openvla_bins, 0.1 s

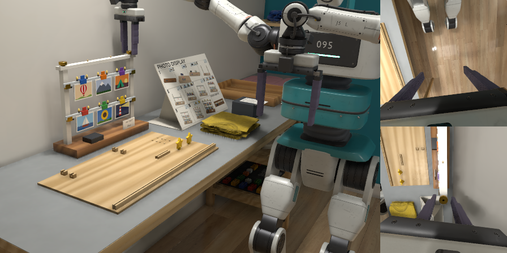R -242 -303 1674, -3 95 32, -75 -24 62, 48. L 249 -28 1101, -3 95 31, 85 19 -49, 128. Base. Camera 574, 3 -95 -31

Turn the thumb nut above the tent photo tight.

128 128 128 130 93 115 95 128 128 128 128 128 128 255 128 128 128
